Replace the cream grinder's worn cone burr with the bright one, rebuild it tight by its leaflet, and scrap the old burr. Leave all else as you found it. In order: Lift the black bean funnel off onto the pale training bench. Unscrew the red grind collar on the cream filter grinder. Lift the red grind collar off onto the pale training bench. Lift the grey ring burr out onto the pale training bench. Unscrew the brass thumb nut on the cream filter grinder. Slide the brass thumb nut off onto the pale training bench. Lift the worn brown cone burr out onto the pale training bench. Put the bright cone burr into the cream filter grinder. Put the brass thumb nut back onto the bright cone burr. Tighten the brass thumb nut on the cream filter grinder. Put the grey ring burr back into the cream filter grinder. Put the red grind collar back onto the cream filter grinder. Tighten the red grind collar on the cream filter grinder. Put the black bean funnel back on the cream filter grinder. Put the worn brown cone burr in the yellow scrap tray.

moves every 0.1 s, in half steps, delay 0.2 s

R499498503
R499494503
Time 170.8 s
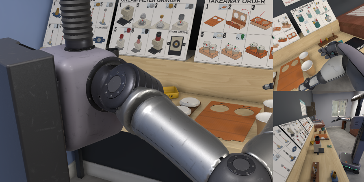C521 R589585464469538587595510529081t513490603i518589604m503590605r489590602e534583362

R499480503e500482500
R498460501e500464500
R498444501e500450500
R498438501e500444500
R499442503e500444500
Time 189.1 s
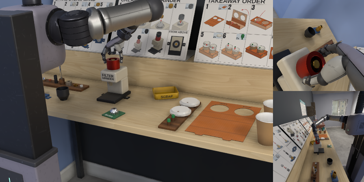C521 R469613643500600500403500524058t513504605i520575606m505574605r491533556e511548573

Rt501512500i499495500m500494499r500500499
Rt502525497i499489500m500488498r500500497
Rt502534493i499483498m500483496
R497498499500496500500
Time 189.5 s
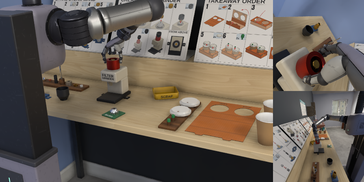C521 R469613643500600500404500527054t513507605i520573606m505573605r491533555e512547571

R497498499500484500500t502533492i498482498m500482496r500500498
R497498499500446500500r500500498
R497498499500406500500r500500498
R497498499500374500500t499533492r500500498
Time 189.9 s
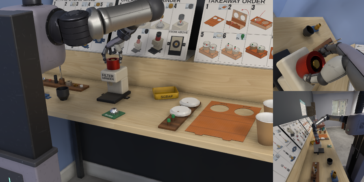C521 R469613643500600500402500520052t515508605i519573605m505573605r491533552e511548573

R497498497500358500500
R496498495500352500500t495532492i501480498r500501498
R498498496500350500500
R498498496498350501500
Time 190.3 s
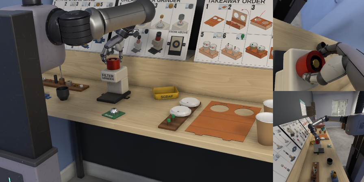C521 R469613643501600500408501462052t515508605i519574605m505573605r491534550e504551583

R497498499497350499500i498482498r500501498
R497498499497350499500e421468548
R498498501499350498500t504533493e431448537
R498498501499352498500e442430522
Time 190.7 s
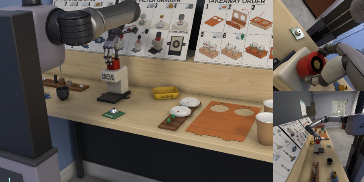C521 R469613643500600501463501407052t510507604i521572605m506573605r491535548e491553595

R498498501499352498500
R500498500497352499500t505533492r500501499
R500498500498350501500
R500498500498350501500
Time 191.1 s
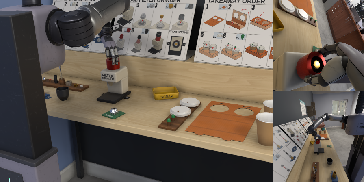C521 R469613643500600501540500408052t510507604i521572605m505573605r491535547e481544599

R500498500500350500500
R500498500500352500500
R500498500500352500500
R500498500500352500500t506534493
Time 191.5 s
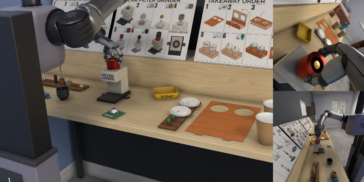C521 R469613643500600500597500474052t511507604i520572605m505572605r491536546e484533595

R500498500500352500500
R498498501500350500500
R498498501500350500500
R496498502500350500500i498485498m500485497
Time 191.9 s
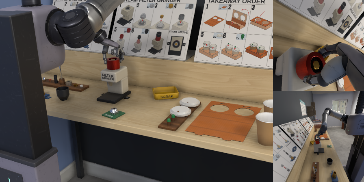C521 R469613643500600500586500550052t513506604i520571605m505571605r491536546e492526586

R496498500500354500500t502528496i499489499m500489498
R496498500501376502500t500510500i500496500m500496500
R497498499501402502500t499499500i500501500m500501500
R497498499503438501500t499498500i500502500m500502500
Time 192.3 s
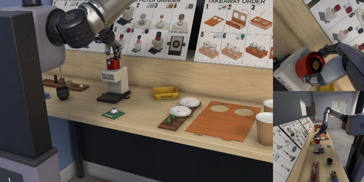C521 R469613643501600499527501596053t514505604i520571605m505571605r491536546e502524574

Rt499497500i500503500m500503500
Rt500496500i500504500m500504500
Rt500492499i500509500m500509500r500499504
Rt500495500i500506500m500506500r500497505
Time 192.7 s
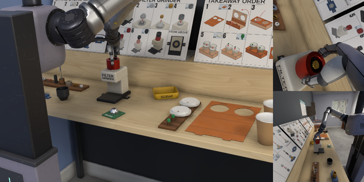C521 R469613643501600500500500600061t513501604i520575605m505574605r491536546e503523570

Rt499498500i500503500r500498506
R498500501500504500500t499501500r500499505
R498500501498522501500t500502500r500500504e504510505
R497500499498548501500
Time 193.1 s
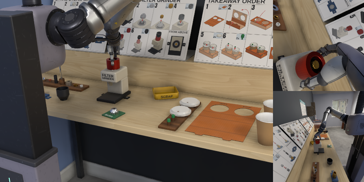C521 R469613643500600501500499600071t513497604i520581605m505580605r491534553e503523570

R497500499498586501500
R496498500500618500500
R496498502502640499500
R496498502501650497500
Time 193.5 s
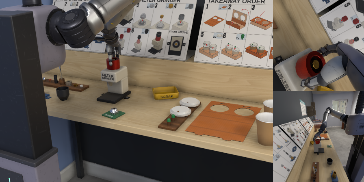C521 R469613642499600499536501593069t513498604i520581605m505580605r491534555e501525574

R497498499501654497500e425526588
R497498497501656497500
R497498497499656498500
R495498498499656498500
